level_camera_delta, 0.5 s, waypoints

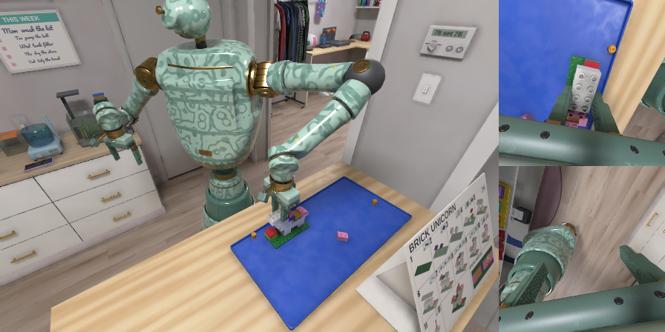R -538 538 796, 1 100 3, -95 0 32, 110. L 79 557 492, 0 100 -1, -57 1 82, 30. Base. Camera 686, -2 60 80, 100 3 0

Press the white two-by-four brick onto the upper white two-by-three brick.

R500500500 L504507501500500500470 B500500500
